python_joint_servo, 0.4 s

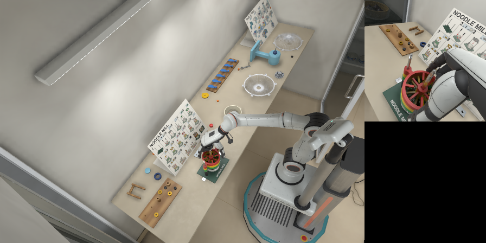R joints -8 -11 122 23 49 -47, 503 190 136, -13 24 -96, 90 44 -1, 85, tips 22 -6 177, 22 139 178, 9 62 104, -14 56 89, -31 55 80. Torso joints 408. Base. Camera 88 814 1527, 41 -44 -80, -85 -50 -16
arm.servo_j([-0.136, -0.193, 2.129, 0.403, 0.857, -0.820])
arm.gripper.move(0.085)
arm.move_thumb(0.022, -0.006, 0.177)
arm.move_index(0.022, 0.139, 0.178)
arm.move_middle(0.009, 0.062, 0.104)
arm.move_ring(-0.014, 0.056, 0.089)
arm.move_little(-0.031, 0.055, 0.080)
torso.move(0.408)
base.move(0.000, 0.000, 0.000)

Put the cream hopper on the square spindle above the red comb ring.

arm.servo_j([-0.135, -0.199, 2.114, 0.384, 0.878, -0.809])
arm.move_middle(0.009, 0.062, 0.106)
arm.move_ring(-0.014, 0.057, 0.094)
arm.move_little(-0.030, 0.056, 0.085)
